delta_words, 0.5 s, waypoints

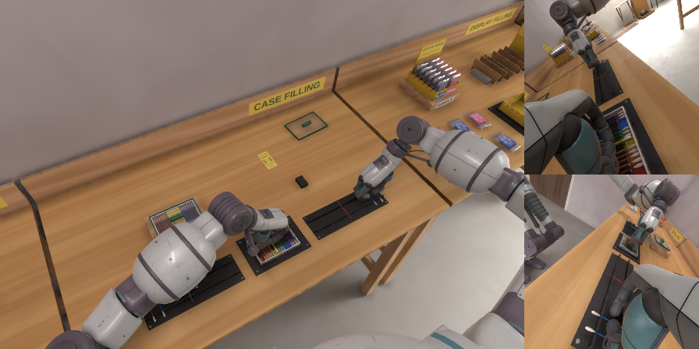R 379 1007 715, 2 100 -2, -89 1 -45, 0, tips 24 44 133, 27 72 135, 8 54 93. L 58 1005 541, 1 100 -1, -82 0 -58, 0, tips 24 -50 132, 28 -65 135, 9 -54 85. Base. Camera 1025, 3 79 62, 100 -3 0

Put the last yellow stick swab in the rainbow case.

R down 7 tipaway 0t500507500i500493500m500500500 L left 1 down 10 tipleft 1m500500500 B500500500
